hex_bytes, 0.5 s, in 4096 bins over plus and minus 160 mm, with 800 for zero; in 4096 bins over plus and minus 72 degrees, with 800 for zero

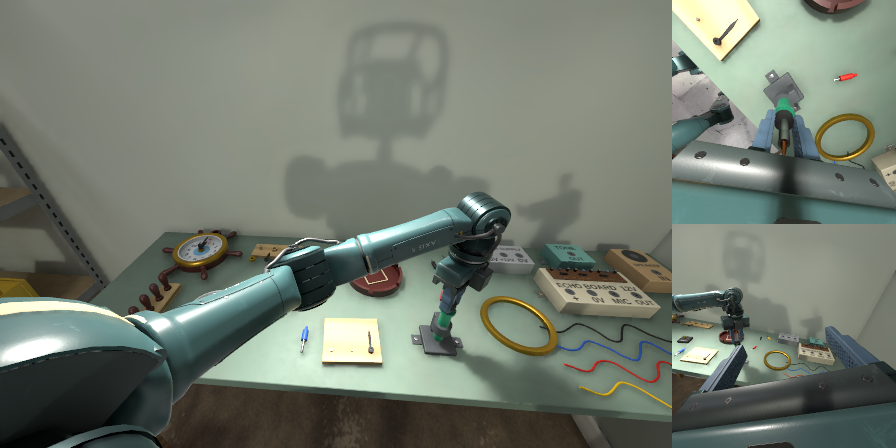R 438 188 9, -1 7 100, 93 -37 3, 110. L 234 428 357, 0 100 0, 79 0 61, 24. Base. Head 28 34. Camera 566, 0 55 83, 100 0 0

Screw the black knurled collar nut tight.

8008008008008008000007EF80B81F80180181CFFF800800800800800
